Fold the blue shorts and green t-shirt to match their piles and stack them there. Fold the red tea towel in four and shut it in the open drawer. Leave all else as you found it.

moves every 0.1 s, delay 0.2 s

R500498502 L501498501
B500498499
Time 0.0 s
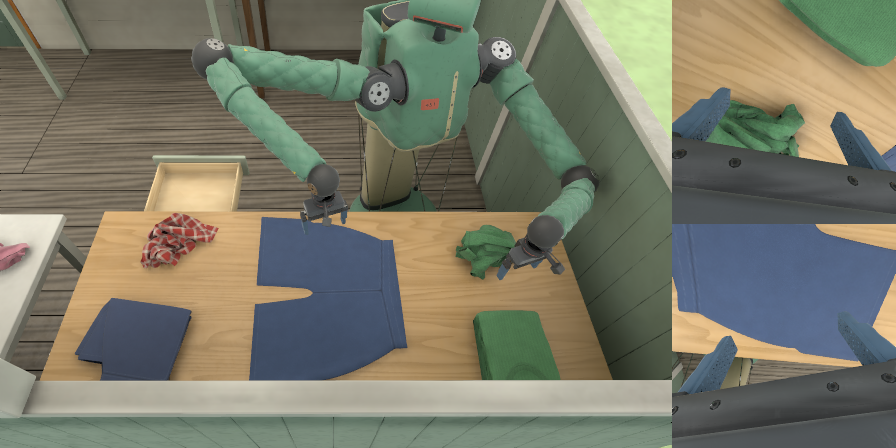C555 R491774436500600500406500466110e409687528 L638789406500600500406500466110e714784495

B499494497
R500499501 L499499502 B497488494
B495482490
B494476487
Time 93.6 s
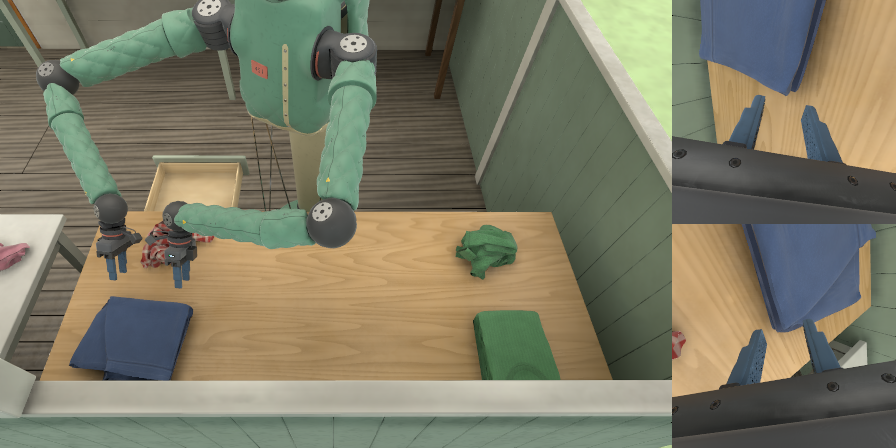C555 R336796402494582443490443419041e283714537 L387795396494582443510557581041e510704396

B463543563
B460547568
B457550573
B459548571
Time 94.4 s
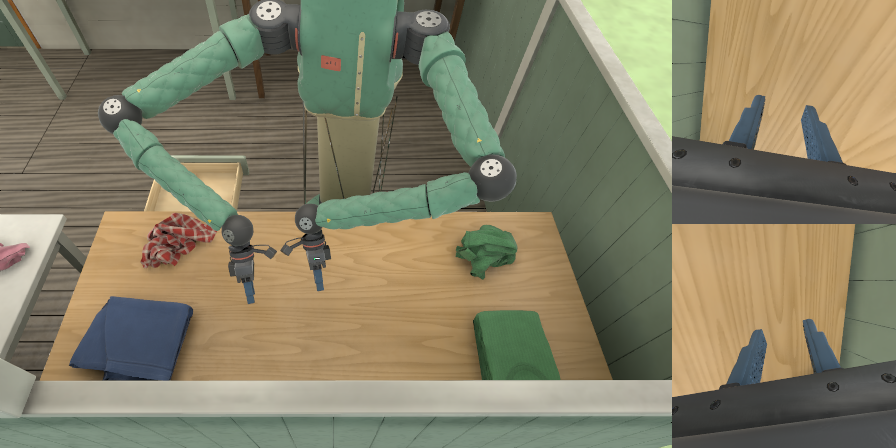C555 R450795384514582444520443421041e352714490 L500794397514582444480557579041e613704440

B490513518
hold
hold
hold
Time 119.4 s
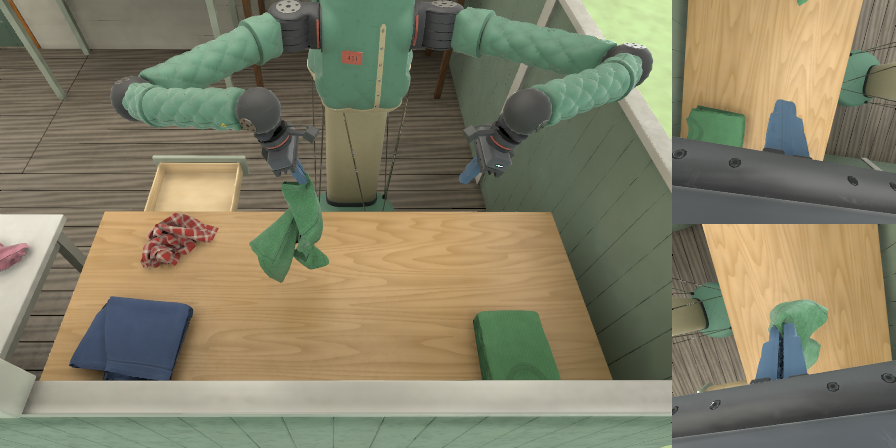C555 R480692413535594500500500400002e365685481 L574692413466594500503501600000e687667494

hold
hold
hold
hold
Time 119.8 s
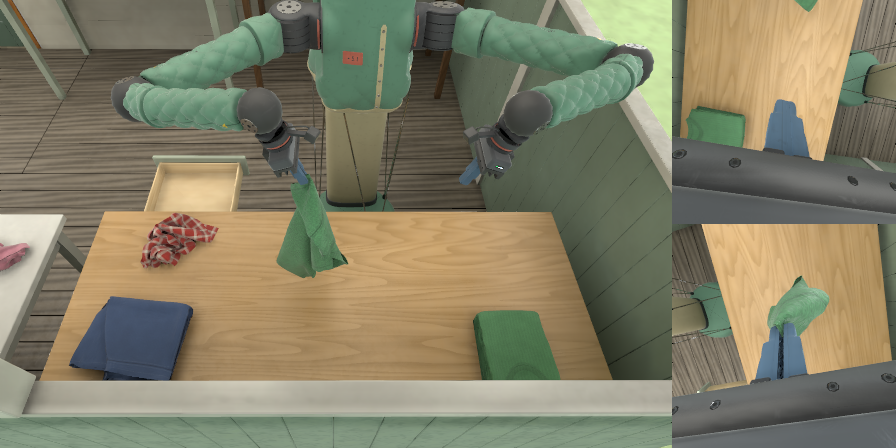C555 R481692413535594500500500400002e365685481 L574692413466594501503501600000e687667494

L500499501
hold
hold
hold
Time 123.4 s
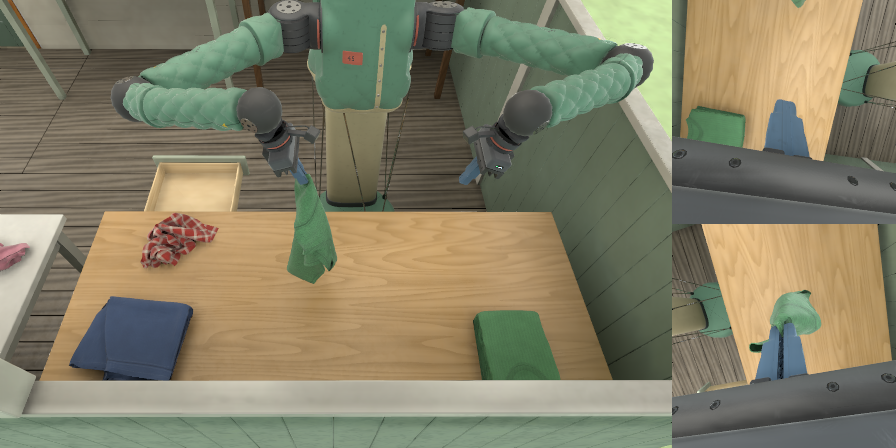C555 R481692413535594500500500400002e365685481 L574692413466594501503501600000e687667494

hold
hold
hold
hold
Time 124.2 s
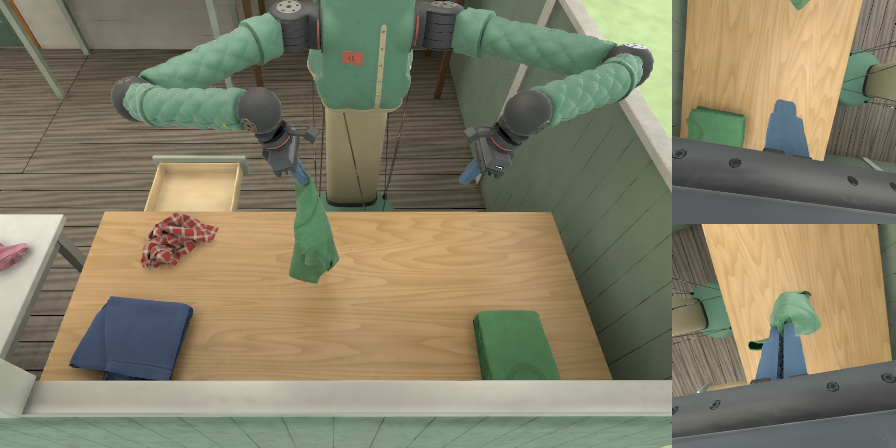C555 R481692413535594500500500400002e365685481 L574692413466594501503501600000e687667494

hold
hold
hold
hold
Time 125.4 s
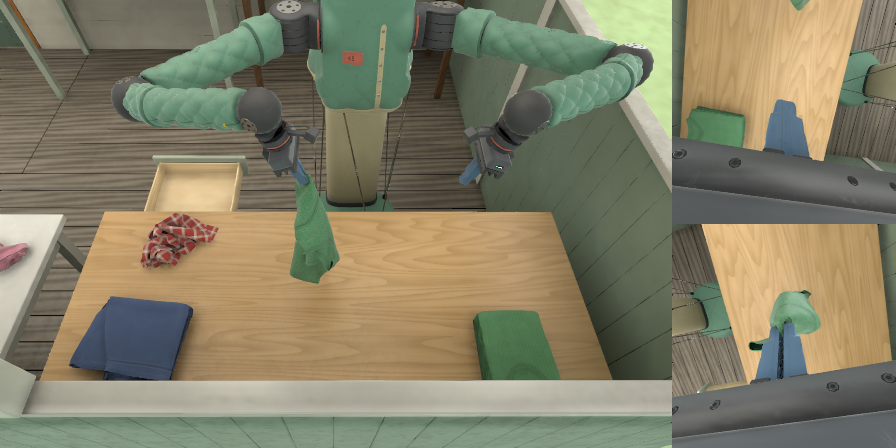C555 R481692413535594500500500400002e365685481 L574692413466594501503501600000e687667494

hold
hold
hold
hold
hold
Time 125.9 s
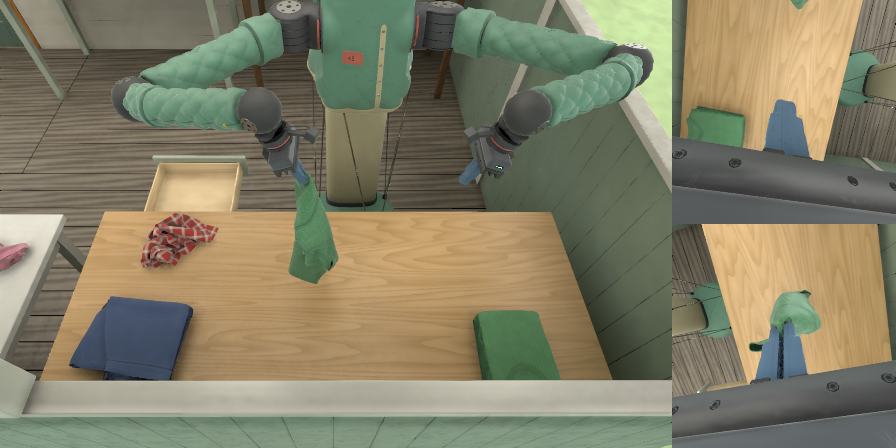C555 R481692413535594500500500400002e365685481 L574692413466594501503501600000e687667494

hold
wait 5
L496507501500500503510
L492518500500499506528
L488531498500499509500
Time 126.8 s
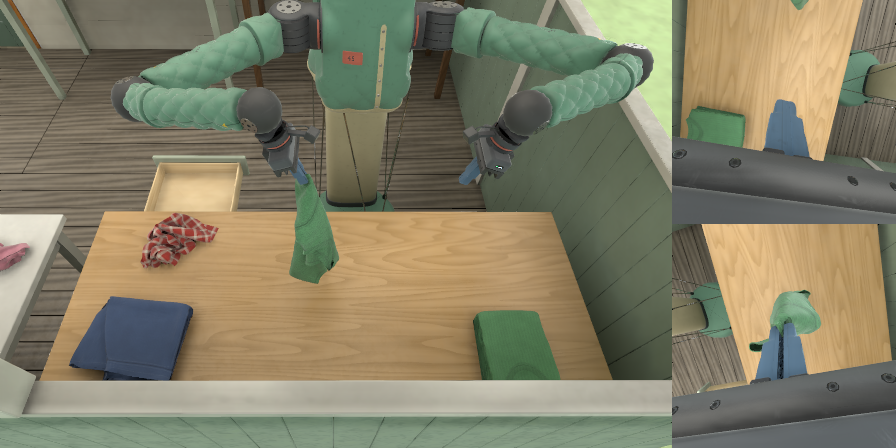C555 R480692413535594500500500400002e365685481 L573693413464593501503501600005e687668494

L485539497500499511519e500528495
L483542497500499512500e500528496
L482543498500499513518e500532496
L483541498500499513500e498534495
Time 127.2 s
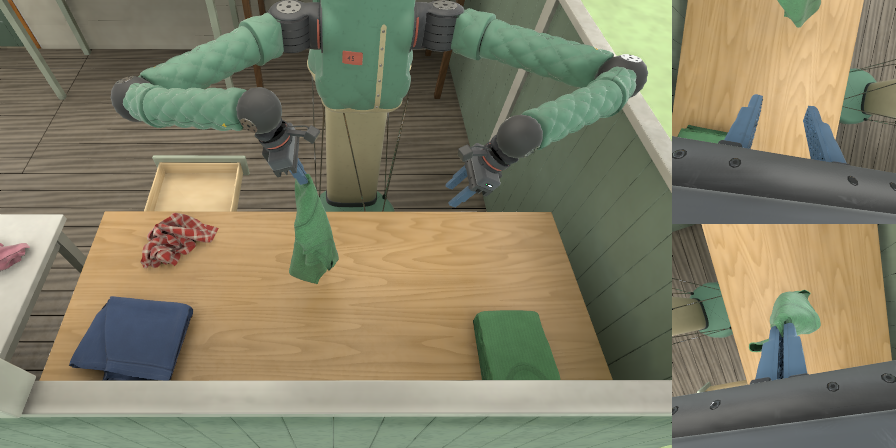C555 R481692412535594500500500400002e365685481 L567709411451587500502501600046e689678494

L483541498500499513518e498533495
L482544498501499513500e496536495
L482540497500499513519e495535495
L483542497500499513500e494535495
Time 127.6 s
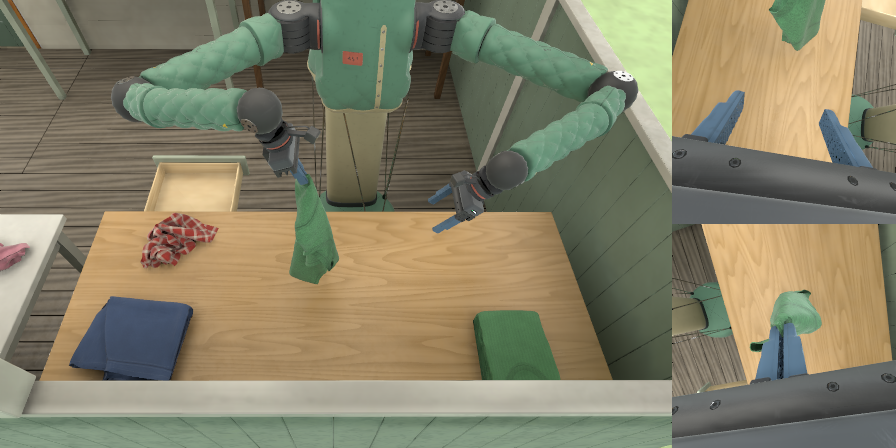C555 R481692413535594500500500400002e365686481 L560727410436577500500500600082e690691494

L484540498500499512509
L487531499500499510500
L490523500500499507500
L495511500500500504500
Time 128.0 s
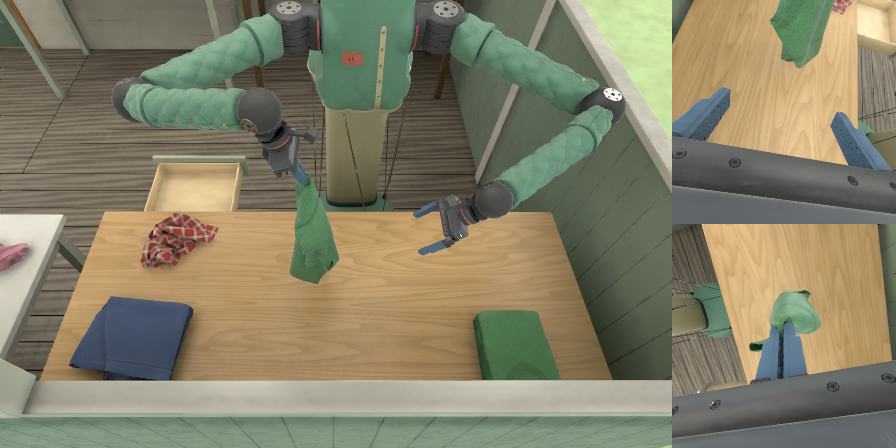C555 R481692412535594500500500400002e365686481 L553745408423564499499500600110e689705494

hold
hold
hold
hold
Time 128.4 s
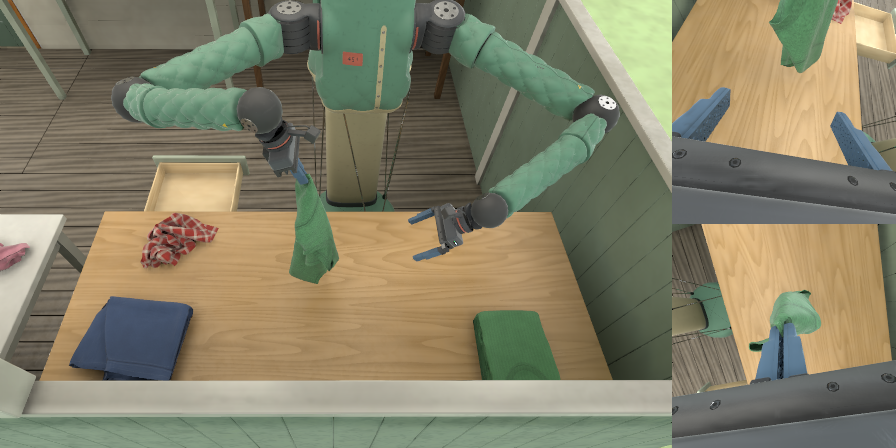C555 R481692413535594500500500400002e365686481 L552748408421561499499500600110e688708494

hold
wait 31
R499497502499497500500 L499499502
R499495502498494501500 L498499502500500500496
R499492501498491501500
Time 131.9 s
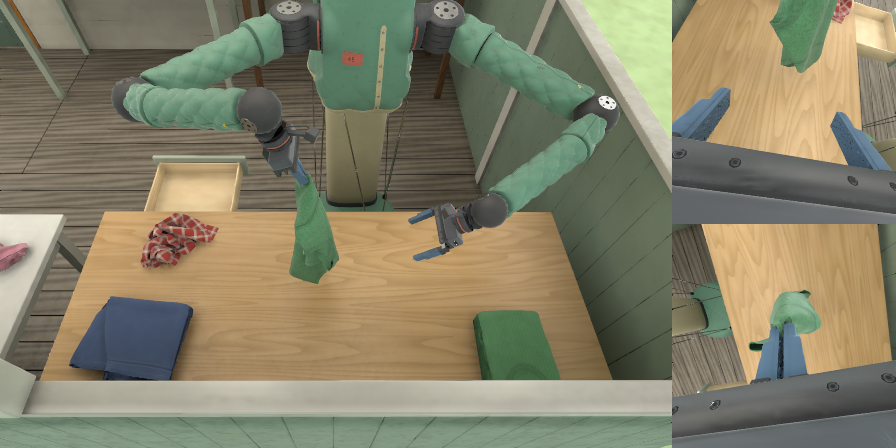C555 R480692413535594500500500400002e365686481 L552748408421561499499500600110e688708494

R500491501497488502500 L498499501499500500493
R499491501497486502500 L498500501499500501500
R499490502497487502500 L497500502500500501497
R498489502497487501500e506496494
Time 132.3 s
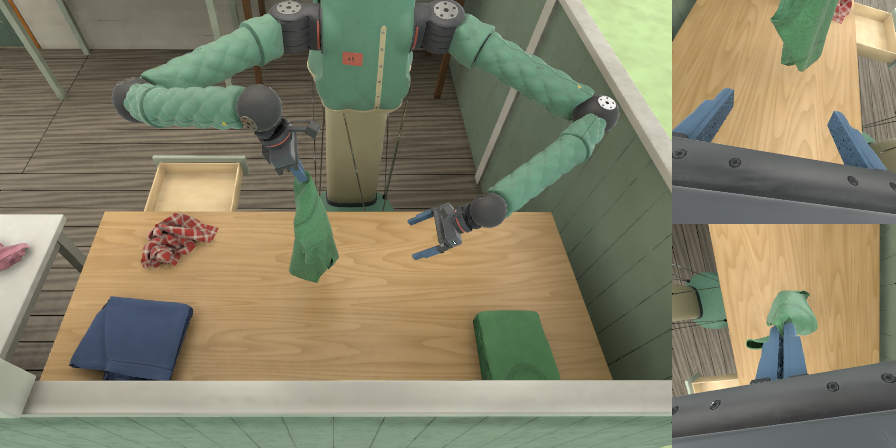C555 R480689413533595501515496401002e367685480 L551748408421561499499500600103e688708494

R499490502496486501500 L497498502500500500497
R499490502496486502500 L497499502
R499491502496487502500 L497500502500500501497
R499490501497487502500 L498499501
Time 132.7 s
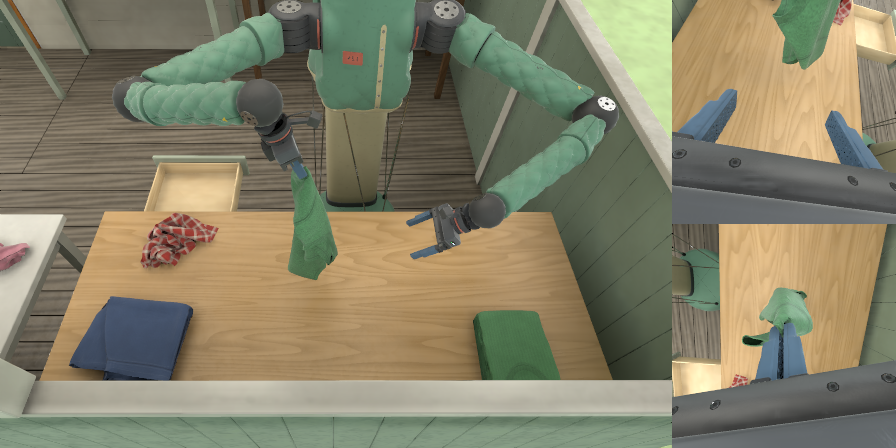C555 R480686413530595503535492407002e368683478 L550748408421561499499500600097e688708494

R499491501497487502500 L498499501500500501497
R499490501497487502500 L497499502
R498490501497486501500 L497500502
R498490502497486501500 L497500502
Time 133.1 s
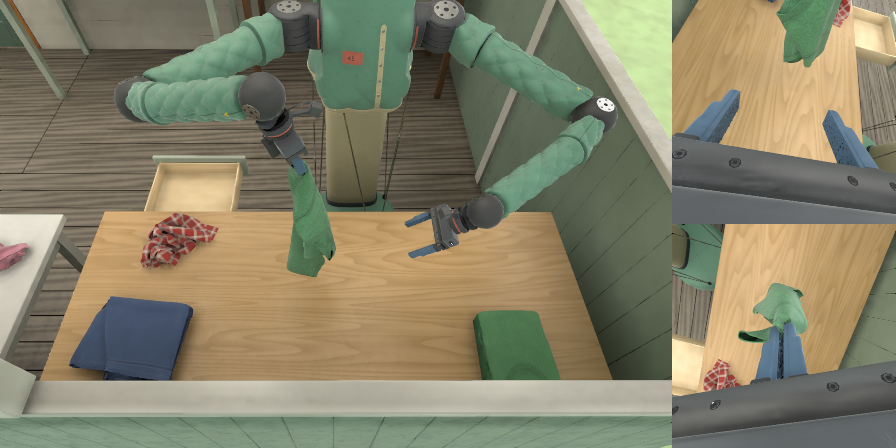C555 R479682413527596504553489416002e371681476 L549749408420560499499500600091e687709494

R498491502496487502500e507496494 L497500502500500500495
R499490501496487502500e506487496 L497499502
R499490501496486502500e503483499 L497499502500500501497
R499490501497486502500e505487497 L498499502
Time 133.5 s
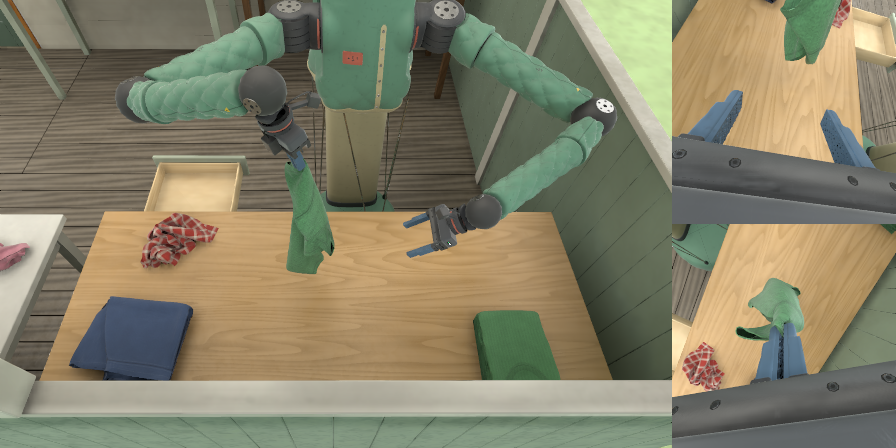C555 R478679412523597504568486428002e372678476 L548749408420560499499500600086e687710493

R498490501497487502500e505488497 L498499502500500500497
R499490501496487501500e505490497 L497500502500500500500
R498490501496487501500e505490497 L496499502499500501497
R498491501497487502500e506492496 L497500502
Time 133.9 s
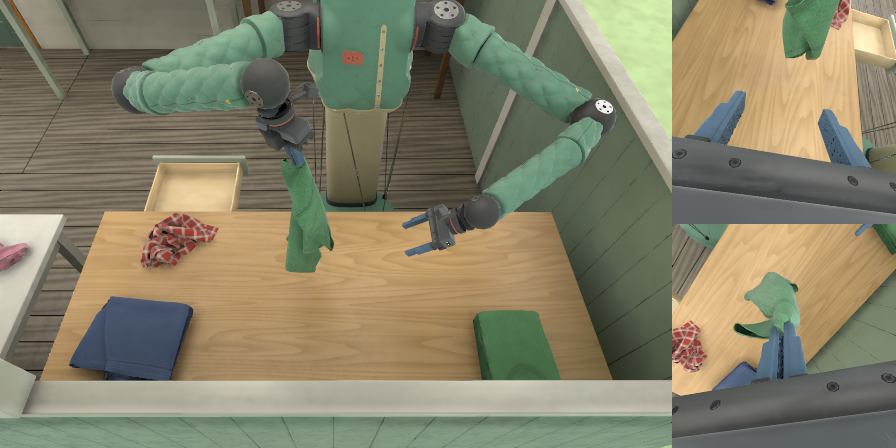C555 R478675412520598504582485445002e372671477 L547749408419559499499500600080e686710493

R499490501497486502500e506488497 L497499501500500500497
R499490501497486502500e506490497 L497499502
R499489501496486502500e506494496 L497499502500500501497
R499491501496487501500e505493497 L498499502
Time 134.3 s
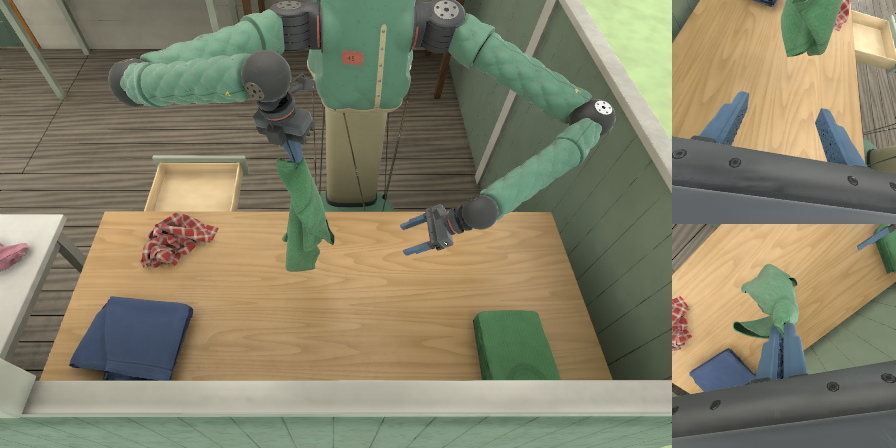C555 R478672412517599503592485463002e372666477 L546750409419558499499500600074e686710492

R499490501497487501500e504485500 L498499501
R498492502498489501500e505487499 L497499502
R499494502498493501500e505498496
R499496501498496501500
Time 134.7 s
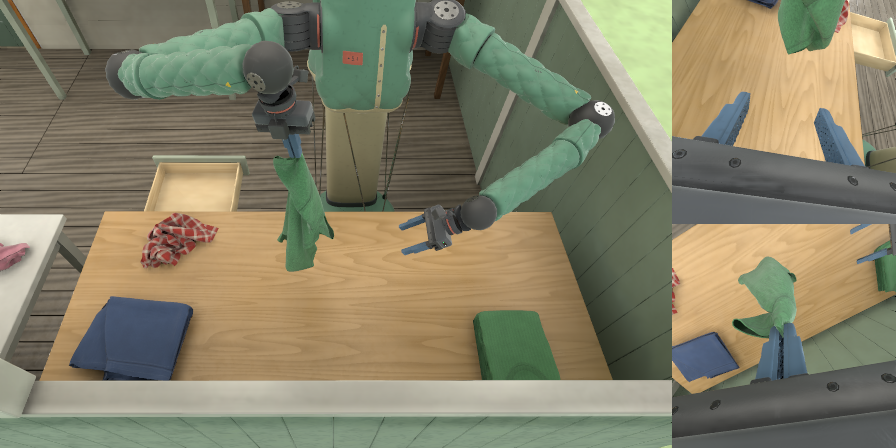C555 R477669412515599501597486482002e372661478 L545750409418558499499500600071e686711492

hold
R500498501500500500500
hold
hold
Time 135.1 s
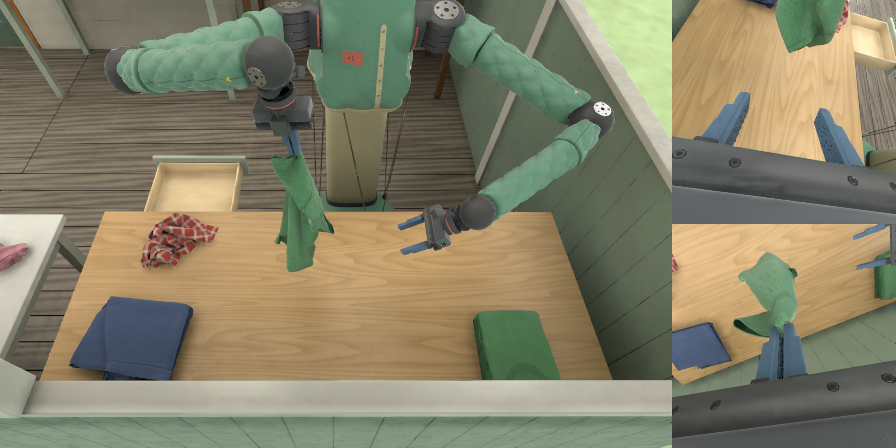C555 R477668412514599500598487487002e373661478 L544750409418558499499500600071e686711492

hold
hold
hold
hold
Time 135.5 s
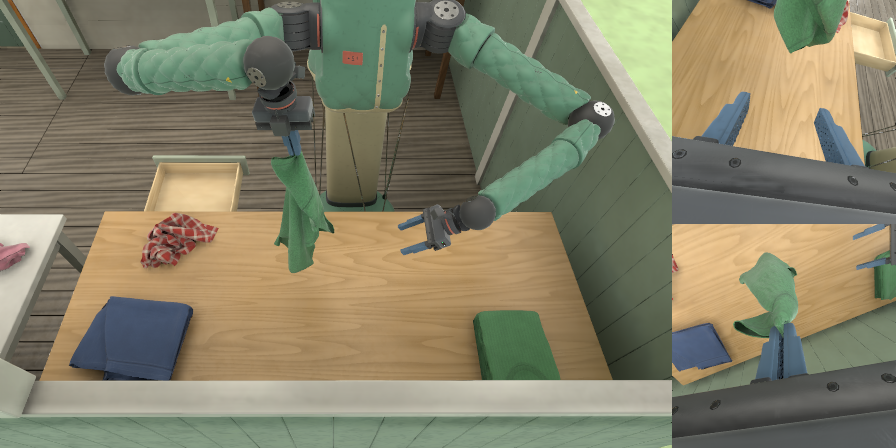C555 R477668412514599500598486487002e373660478 L545750409418558499499500600071e686711492

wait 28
L493503502500501501497
L485509502500502501500
L475516503500503501500e480514482
R499499501 L468520503500504501500e475516478
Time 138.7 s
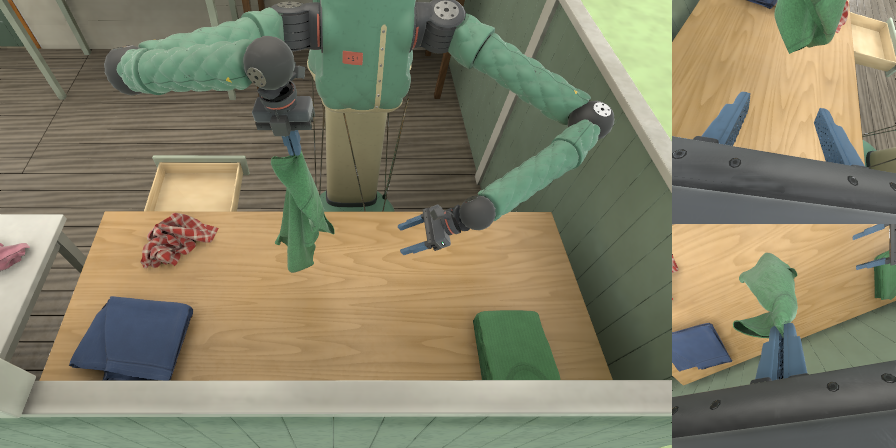C555 R477668412514599500598486487002e373661478 L543751409418557500500500600071e684713490

L466522504500504502500e472521478
L465522505500504502500e471523479
L467521504500504502493e471521480
L469521505500505502492
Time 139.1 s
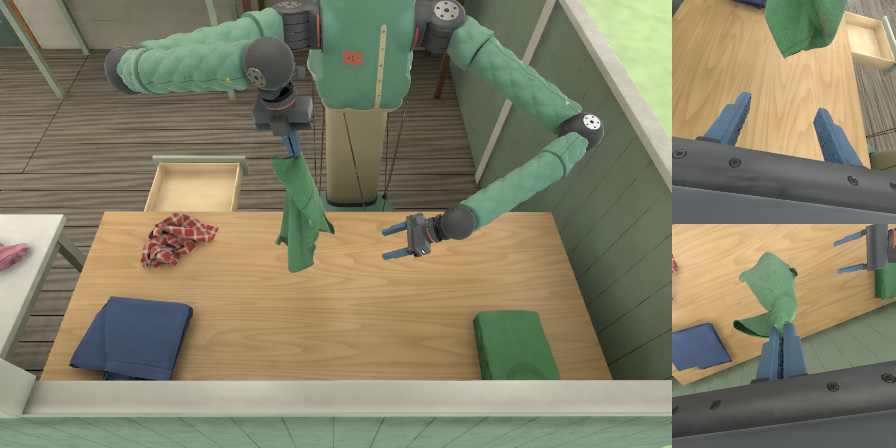C555 R477668411514599500598486487002e373661478 L530761410417555505506500600068e675720483

L474517504499504501500
L481512503499502501500
L490505502
L498501502500500500500
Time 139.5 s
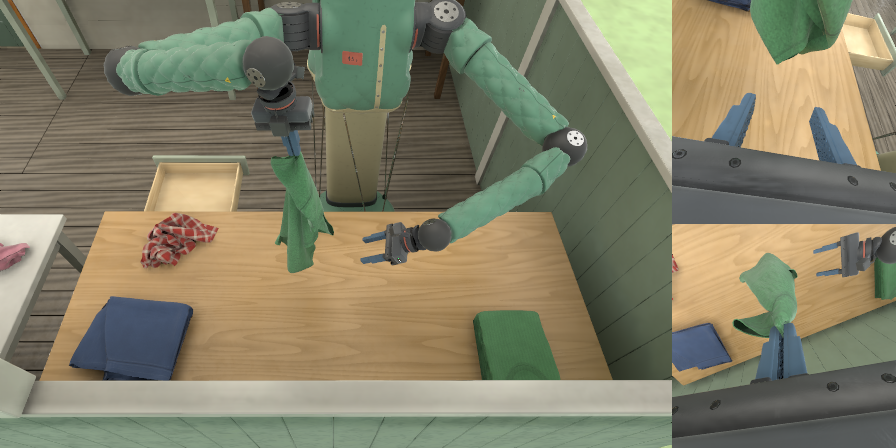C555 R477668412514599500598486487002e373661478 L517769411416553510512500599060e666726477

hold
hold
hold
hold
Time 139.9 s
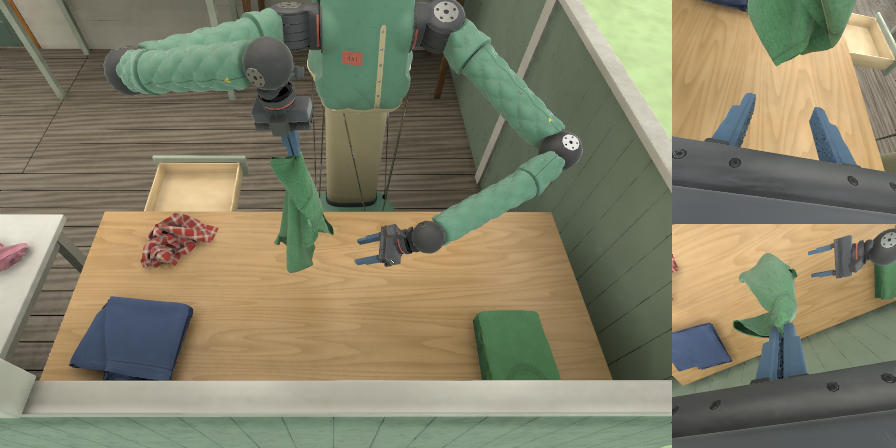C555 R477668412514599500598486487002e373661478 L515770411416553510513500599060e666727477

L501499500
hold
hold
L501498501
hold
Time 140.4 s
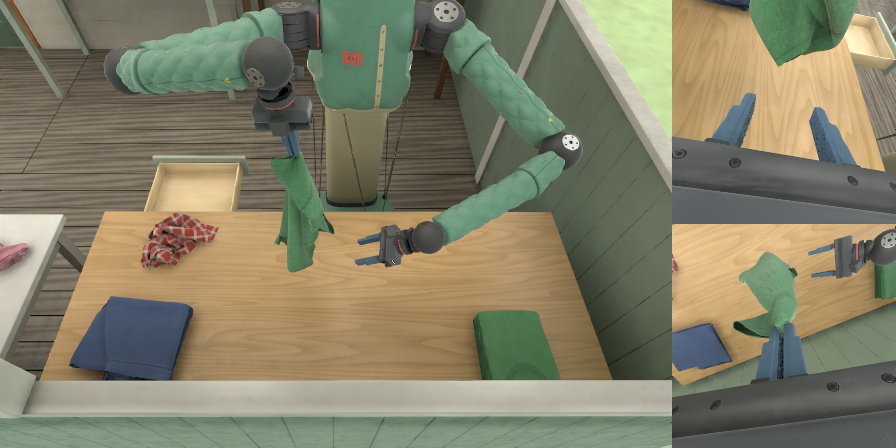C555 R477668412514599500598486487002e373661478 L516770411416553510513500599060e666727477

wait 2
L499496505503499501500
L498492509507498502495
L495490512511497504500
L493488514514496505493e495510500
L490489515516496505500e494510499
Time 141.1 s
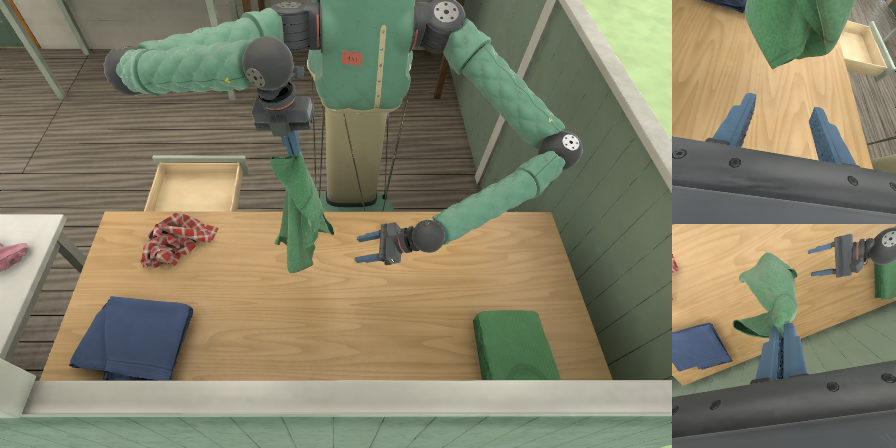C555 R477668412514599500598486487002e373661478 L515768414414550513510491599055e666728478

L489489514516496505497e493511499
L487491513516496506500e492514499
L487492512516495506497
L486494511516495506500
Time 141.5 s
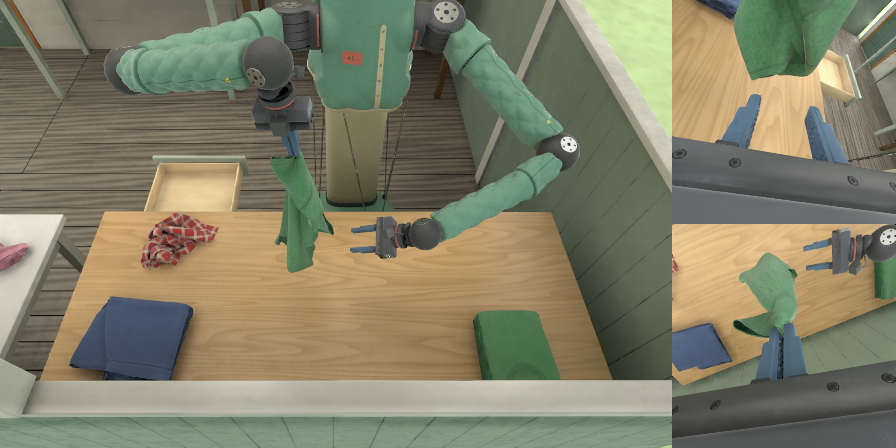C555 R477668412514599500598486487002e373661478 L510764419410539518505469595049e665730478

L486494510515496505500
L485495509514496505500
L484497508511497504500
L483501507506498502500e485511494
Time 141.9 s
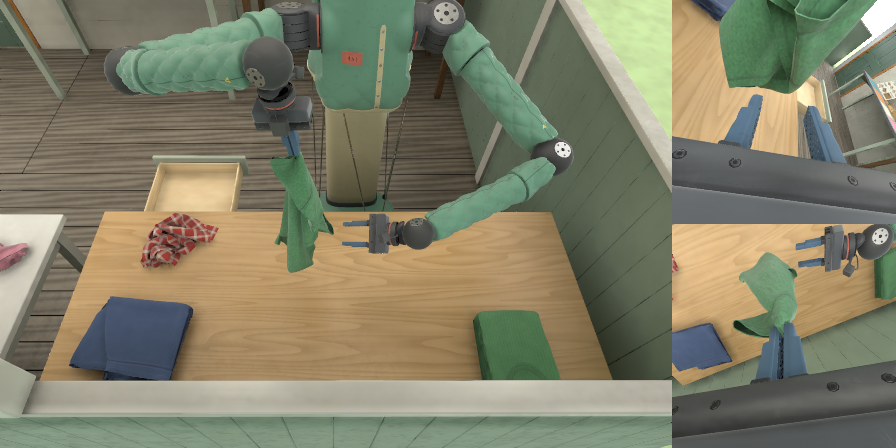C555 R477668412514599500598486487002e373661478 L503762423406528519503449586046e663736479

L482502506502499501497e483507491
L484503504e484506492
L488503503
L494501502
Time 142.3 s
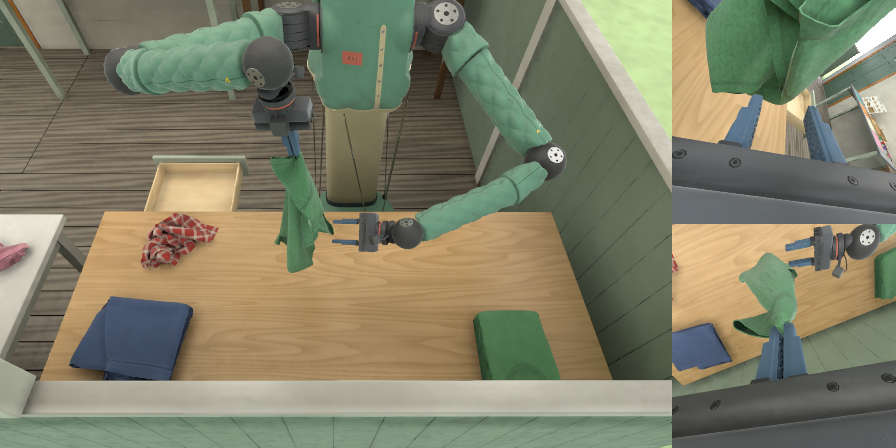C555 R477668412514599500598486487002e373661478 L496763425405524519502444583043e658739476

hold
hold
hold
hold
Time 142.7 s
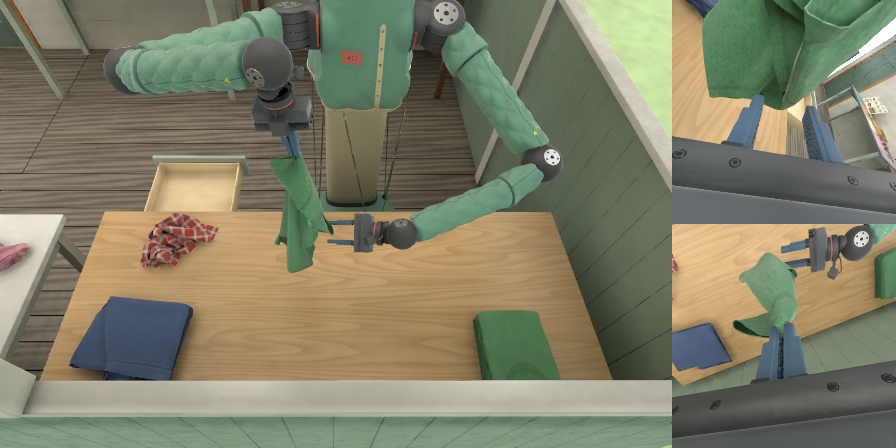C555 R477668412514599500598486487002e373660478 L494764425405525519502444583043e657739476

hold
L498498502
L495498502500500500497
L491498502
L488498501
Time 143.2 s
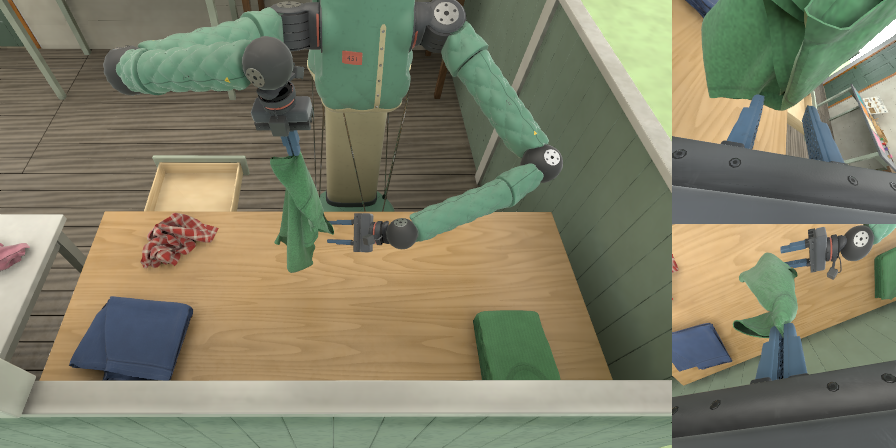C555 R477668412514599500598486487002e373660478 L493764425405525519502444583043e656739475

L487498501
L488498502500500500496
L490498502e488502493
L494498502e490501494
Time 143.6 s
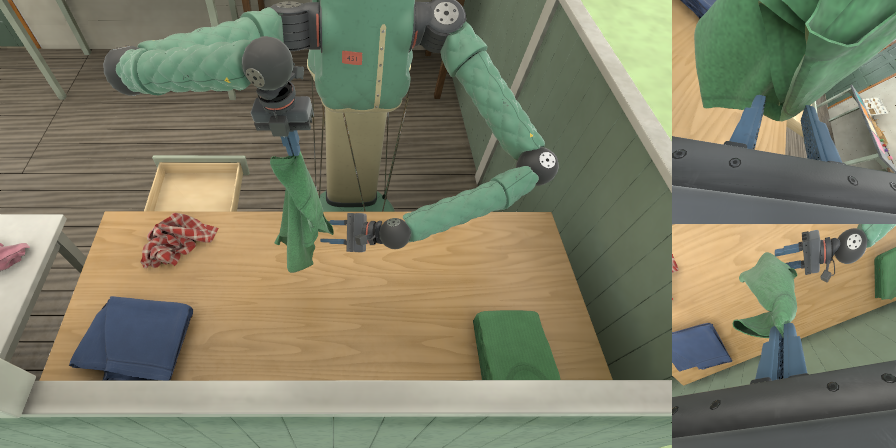C555 R476668412514599500598486487002e373660478 L487764425405524519502444583036e652740473

L497497501
hold
L501498501
hold
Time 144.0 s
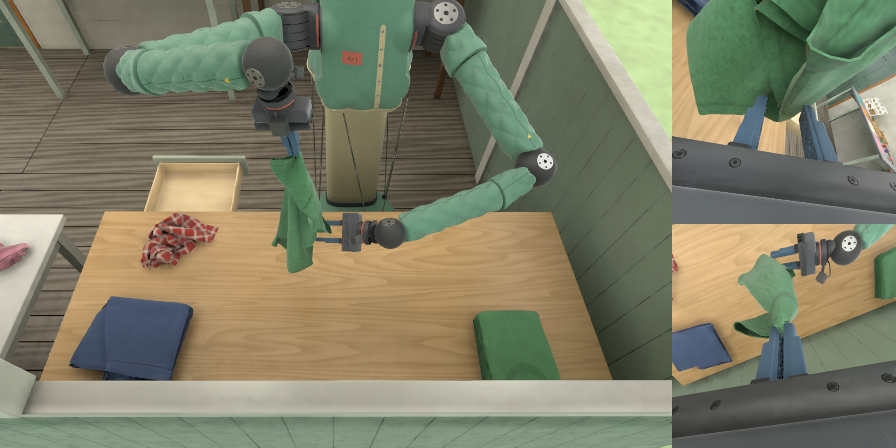C555 R477668412514599500598486487002e373660478 L485764425405525519502444583036e650739471

hold
hold
hold
hold
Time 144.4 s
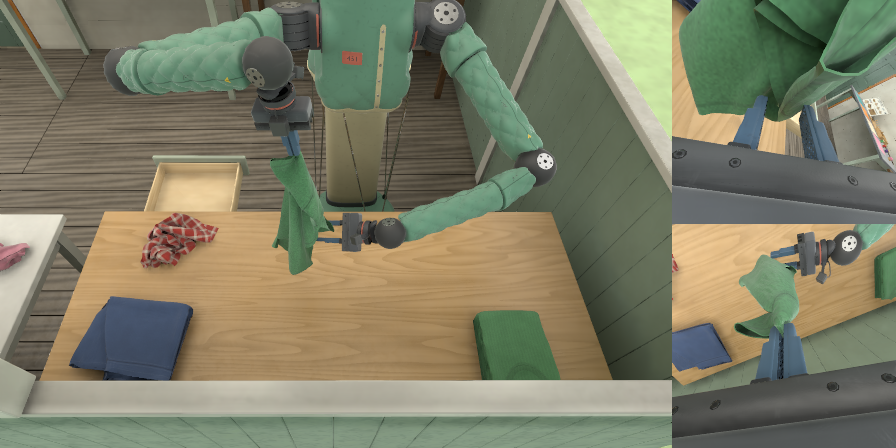C555 R477668412514599500598486487002e373660478 L485764425405525519502444583036e650739471

L501498502500500500491
hold
hold
L501499501
L501499501499500500491
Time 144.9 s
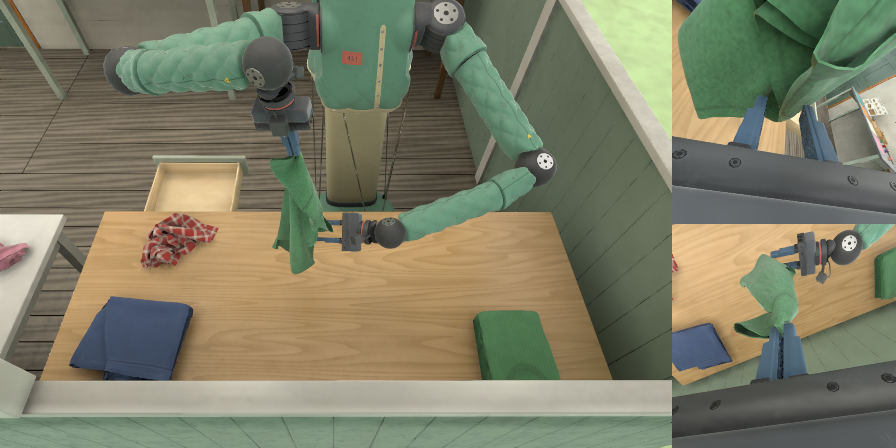C555 R477668412514599500598486487002e373660478 L485764425405525519502444583027e650739471

hold
hold
hold
hold
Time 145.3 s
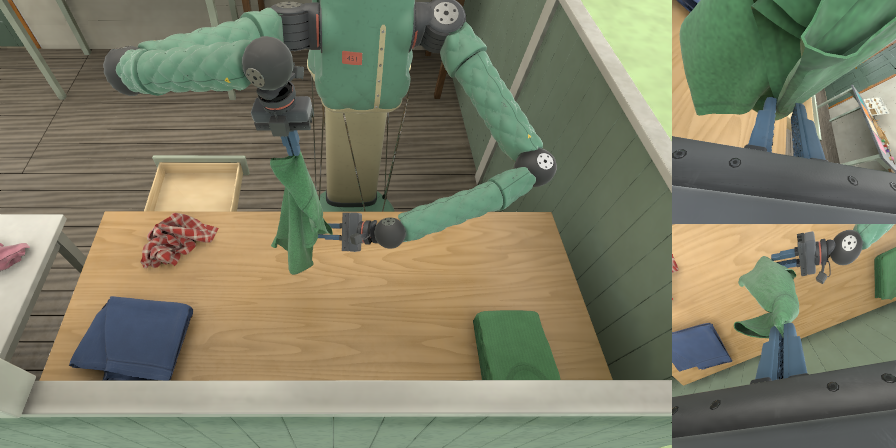C555 R477668412514599500598486487002e373660478 L485764425405525519502444583018e650739471

hold
hold
hold
L501498501500500500491
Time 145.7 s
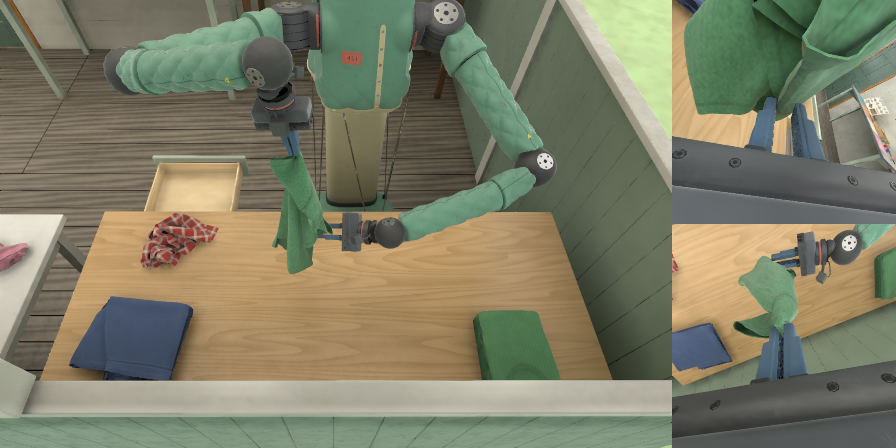C555 R477668412514599500598486487002e373660478 L485764425405525519502444583018e650739471

hold
hold
hold
L501499501500500500495
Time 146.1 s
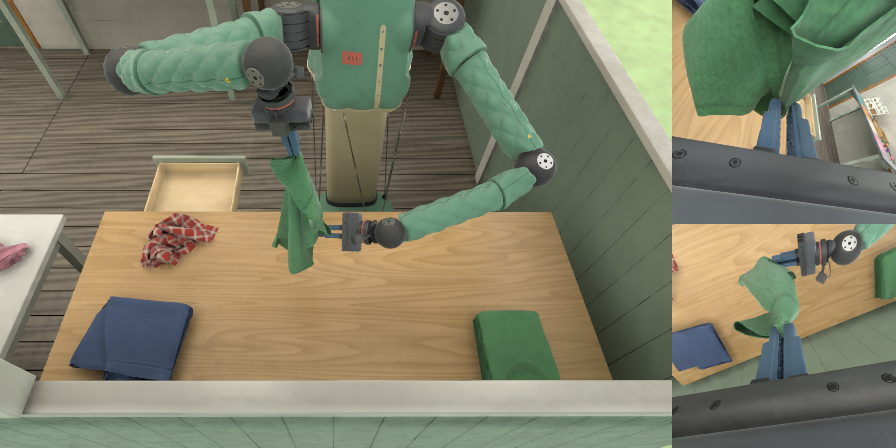C555 R477668412514599500598486487002e373660478 L485764425405525519502444583009e650739471

hold
hold
hold
hold
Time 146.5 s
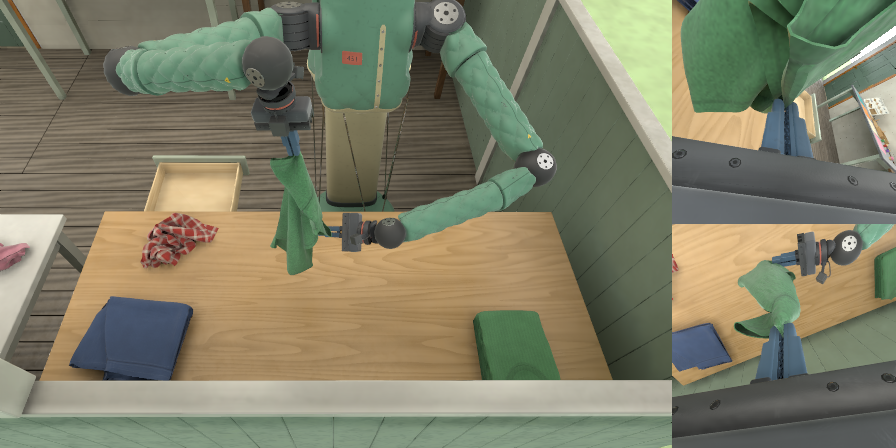C555 R477668412514599500598486487002e373660478 L485764425405525519502444583003e650739471

hold
hold
hold
hold
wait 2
